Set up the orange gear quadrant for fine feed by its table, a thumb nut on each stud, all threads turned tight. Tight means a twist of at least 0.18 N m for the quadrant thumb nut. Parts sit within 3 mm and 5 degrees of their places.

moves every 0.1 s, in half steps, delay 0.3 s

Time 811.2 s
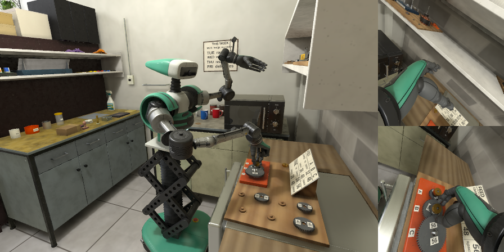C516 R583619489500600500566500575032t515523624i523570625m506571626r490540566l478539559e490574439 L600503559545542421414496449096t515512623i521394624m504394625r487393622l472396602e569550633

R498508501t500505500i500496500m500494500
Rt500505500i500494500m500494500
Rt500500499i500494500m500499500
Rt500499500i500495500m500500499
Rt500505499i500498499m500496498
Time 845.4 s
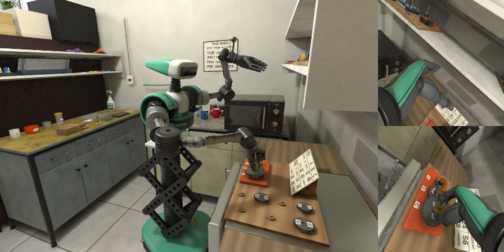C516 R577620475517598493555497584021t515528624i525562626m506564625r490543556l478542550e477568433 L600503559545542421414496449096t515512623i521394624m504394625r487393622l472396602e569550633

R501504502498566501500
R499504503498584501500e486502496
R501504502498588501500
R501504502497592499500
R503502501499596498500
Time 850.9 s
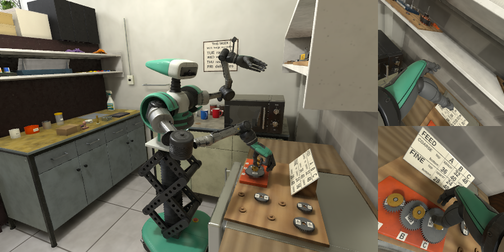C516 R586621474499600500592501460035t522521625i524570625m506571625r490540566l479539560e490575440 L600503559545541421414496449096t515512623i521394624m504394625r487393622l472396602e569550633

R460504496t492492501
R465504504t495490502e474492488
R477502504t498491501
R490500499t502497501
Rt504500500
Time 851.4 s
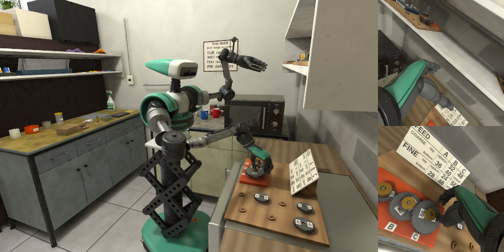C516 R581621468500600500591500459026t512529623i524570625m506571625r490540566l479539560e483574436 L600503558545542421414496449096t515512623i521394624m504394625r487393622l472396602e569550633

R499500498
hold
hold
hold
R515498491
R534496482
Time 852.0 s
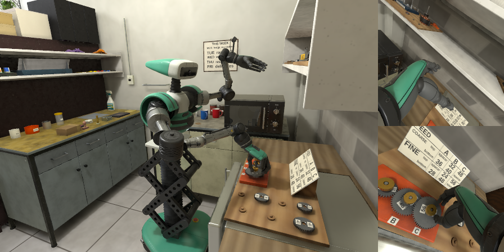C516 R578621468499600500592500460033t515523624i524570625m506571625r490540566l479539560e481573435 L600503559545542421414496449096t515512623i521394624m504394625r487393622l472396602e569550633

R544496492
R544498511
R529500529
R510500536
R491500517
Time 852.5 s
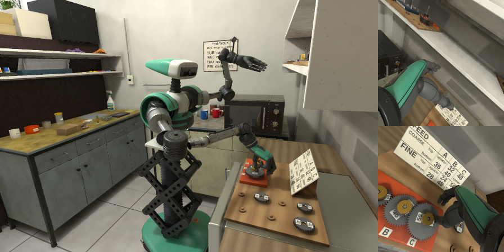C516 R584621467499600500592501460033t515523624i524570625m506571625r490540566l479539560e484573437 L600503559545542421414496449096t515512623i521394624m504394625r487393622l472396602e569550633

R481500491t502497501
R471502478t501494501
R464502482t499492502
R462504499t498489502
R467504515t499488502
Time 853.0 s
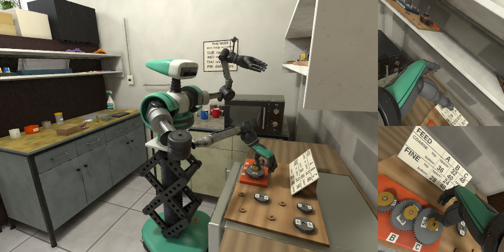C516 R586620470500600500591500460026t517530623i524570625m506571625r490540566l479539560e488574438 L600503559545542421414496449096t515512623i521394624m504394625r487393622l472396602e569550633

R478502529t501489501
R491500536t503493501e505498501
R504500535
R517500529t502500500
R526502517t500505499
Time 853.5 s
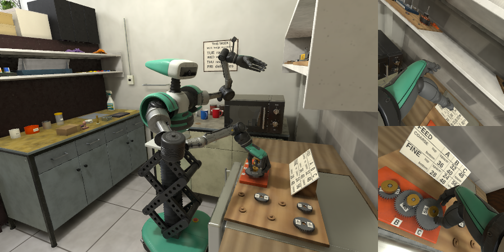C516 R579621470500600500592500460036t513520625i524570625m506571625r490540566l479539560e482574436 L600503558545542421414496449096t515512623i521394624m504394625r487393622l472396602e569550633

R530500503t500506499
R528500488t499506499
R522498475t498508499
R509500464t497507499
R495500461t494506499
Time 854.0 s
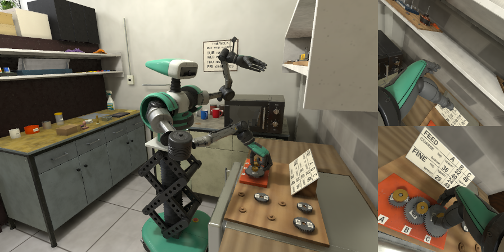C516 R584621477499600500592501460038t517518625i524570625m506571625r490540566l479539560e489575439 L600503559545542421414496449096t515512623i521394624m504394625r487393622l472396602e569550633

R479500461t491504499
R468502473500498500500t490498500
R463504489t492494501
R465502507t495492502
R478500522t500494501
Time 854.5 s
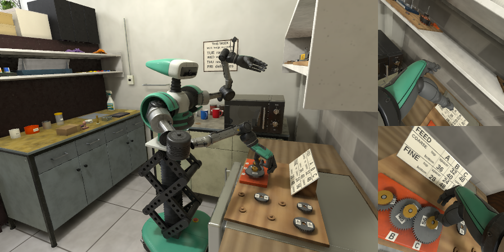C516 R584621469500600500591500459024t516532623i524570625m506571625r490540566l479539560e487574438 L601503559545542421414496449096t515512623i521394624m504394625r487393622l472396602e569550633

R490500529t504497501
R503500533e517498506
R514500531t506501500
R526498524t507503500
R533500513
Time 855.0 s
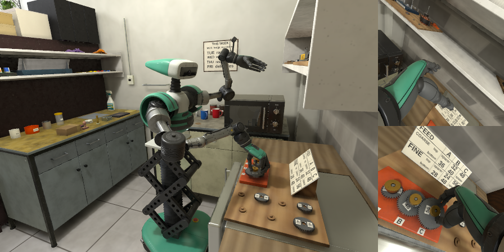C516 R578621472500600500592500460034t510522624i524570625m506571625r490540566l479539560e482574436 L600503559545542421414496449096t515512623i521394624m504394625r487393622l472396602e569550633

R534500494t504507499
R527500479t501507499
R514498469t499506499
R501498462t496504499
R485500463t493502499
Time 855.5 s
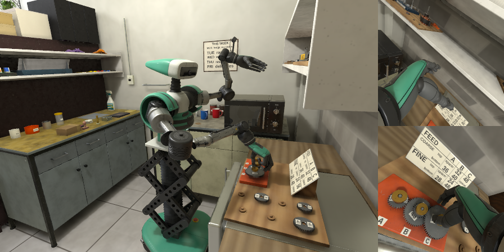C516 R584621476499600500592501460035t519521625i524570625m506571625r490540566l479539560e489575439 L600503559545541421414496449096t515512623i521394624m504394625r487393622l472396602e569550633

R473502470t491497500
R464504486t492493501
R465502500t495491502
R470502504t497490502
R479500501t500493501
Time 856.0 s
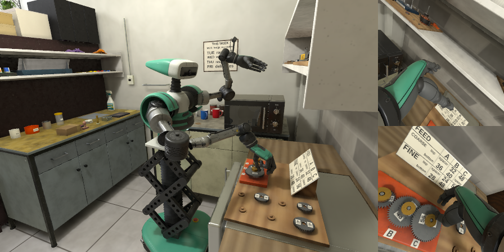C516 R583621468500600500592500460024t516532622i524570625m506571625r490540566l479539560e485574437 L600503559545542421414496449096t515512623i521394624m504394625r487393622l472396602e569550633

R490500499t502498501
Rt503501500
hold
hold
hold
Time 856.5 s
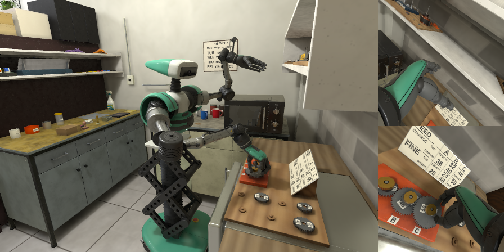C516 R578622468500600500592500460034t513522625i524570625m506571625r490540566l479539560e480574435 L600503559545542421414496449096t515512623i521394624m504394625r487393622l472396602e569550633

R518496492
R537496485
R544496500e535496512
R534498517
R505498513
R478500502t503500500
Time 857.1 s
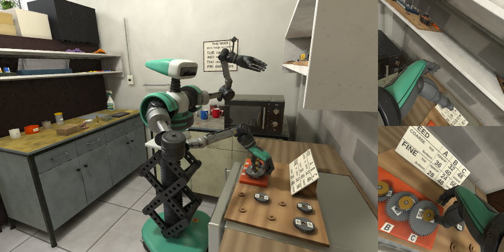C516 R582621466499600500592501460033t514523624i524570625m506571625r490540566l479539560e483574436 L600503559545542421414496449096t515512623i521394624m504394625r487393622l472396602e569550633

R465500500t503497501
R464500510t503494501
R474500522
R484502532t504494501
R502502538t505496501
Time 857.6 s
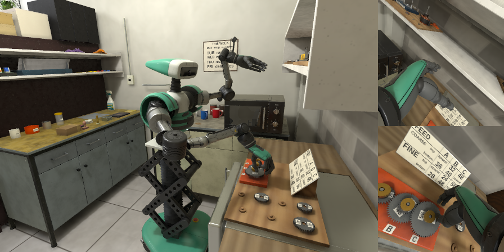C516 R581621468500600500592500460029t513527623i524570625m506571625r490540566l479539560e483573436 L600503559545542421414496449096t515512623i521394624m504394625r487393622l472396602e569550633

R515500537
R526498524
R532500511t503504500
R529500494t501505500
R524500481t499505500
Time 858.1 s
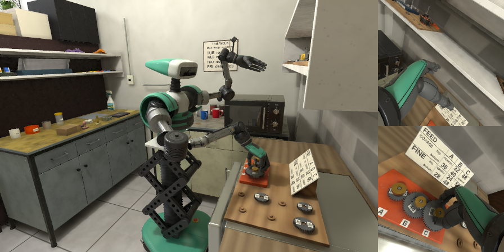C516 R580621476500600500592500461038t517518625i524570625m506571625r490540566l479539560e485575437 L600503559545541421414496449096t515512623i521394624m504394625r487393622l472396602e569550633

R512500470t498504499
R500500465t495504499
R483500464t492503499
R473502470t490499500e468488482
R463504485t491495501
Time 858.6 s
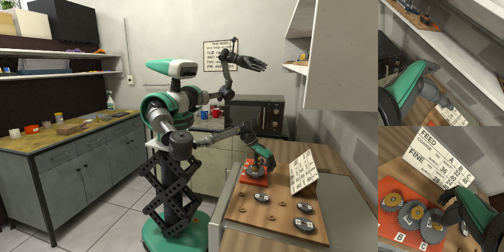C516 R586621474499600500592501460033t522522625i524570625m506571625r490540566l479539560e489575439 L600503559545541421414496449096t515512623i521394624m504394625r487393622l472396602e569550633

R462504499t494492501
R470502504t497491501
R479500501t501496500
Rt503499500
hold
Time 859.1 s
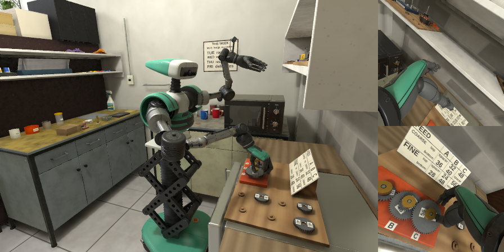C516 R579622468500600500592500460031t512525624i524570625m506571625r490540566l479539560e482573436 L600503558545542421414496449096t515512623i521394624m504394625r487393622l472396602e569550633

Rt502501500
R498498501
R498498501
hold
R498500501
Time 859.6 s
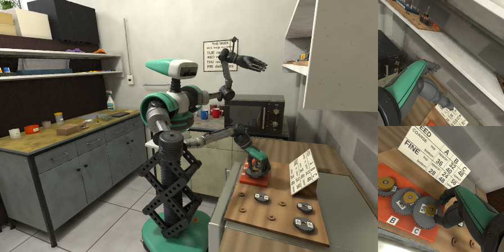C516 R578622468500600500592500460033t514523624i524570625m506571625r490540566l479539560e480573435 L600503559545542421414496449096t515512623i521394624m504394625r487393622l472396602e569550633

R492498514
R487496529
R497496534
R514498531
R529500525
R536500518
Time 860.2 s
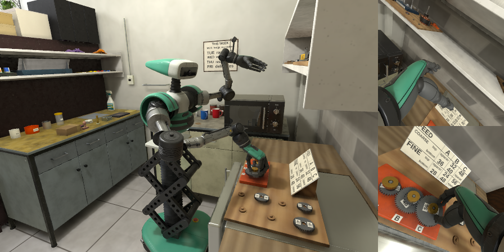C516 R577621470500600500592500460033t514523624i524570625m506571625r490540566l479539560e480573435 L600503559545542421414496449096t515512623i521394624m504394625r487393622l472396602e569550633

R537500504t501502500
R533498490t501505500
R523500472
R510500462t498506499
R492500458t495505499
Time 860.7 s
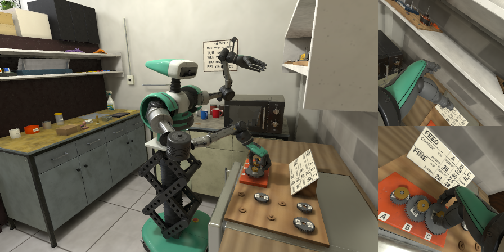C516 R582621477499600500592501460037t515519625i524570625m506571625r490540566l479539560e488575439 L600503559545542421414496449096t515512623i521394624m504394625r487393622l472396602e569550633

R475502461t490504499
R463502477t488497500
R457504495t491492501e468490484
R464502503t495490502
R477500500t498491502
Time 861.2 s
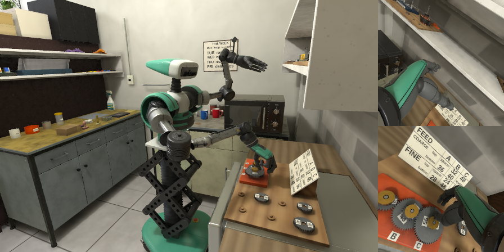C516 R585621470500600500592500460024t519532623i524570625m506571625r490540566l479539560e486574438 L601503559545542421414496449096t515512623i521394624m504394625r487393622l472396602e569550633

R490500499t502496501
R496500498t504499500
Rt504501500
Rt503501500
hold
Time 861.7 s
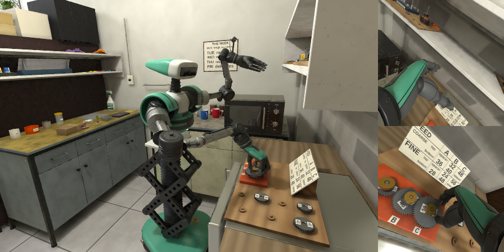C516 R577621469500600500592500460034t510522625i524570625m506571625r490540566l479539560e480573435 L600503559545541421414496449096t515512623i521394624m504394625r487393622l472396602e569550633

hold
R500500507500462500500
R498502513500424500500
R496500514502406499500
R496500514502404499500
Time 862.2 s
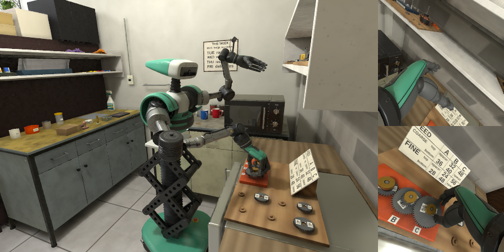C516 R577621469499600500593501462033t515523625i524570625m506571625r490540566l479539560e480573435 L600503559545542421414496449096t515512623i521394624m504394625r487393622l472396602e569550633

R498498515502404499500
R499500517502404499500
R499500517503404501500i500498500
R498498513503412501500t500503500i501500500m500497500
R498498508502442499500t500506500i500501500m500495500
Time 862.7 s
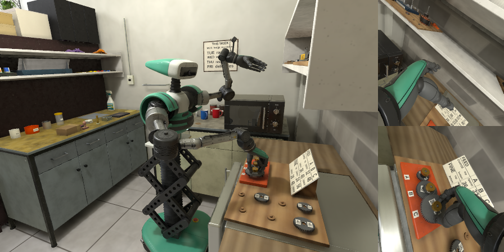C516 R577622472499600499590501543034t515523625i524572625m506571625r490540566l479539560e476571433 L600503559545542421414496449096t515512623i521394624m504394625r487393622l472396602e569550633

Rm500495500e512498505
Rt500505500m500495500
Rt500504499i500498500m500498499
Rt501512496i499494499m500494497r500500498l500500498
Rt502520493i499490498m500490496r500500497
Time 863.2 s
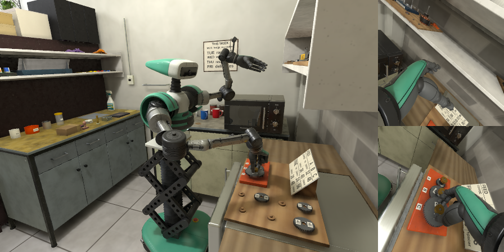C516 R576622475500600500558500582028t515527625i524572625m506567626r490540566l479539560e483573436 L600503559545542421414496449096t515512623i521394624m504394625r487393622l472396602e569550633

Rt502521493i499491498m499489496r500500497l501500497
R499498503500506500500t502521493i499493498m499488495r500500497
R499500503500536500500m499487495r500500497l501500498
R501500502500570500500t501518494i500495499m500489496r500500497l500500498
R501500502500588500500t501516495i500496499m500490497r500500497l500500498
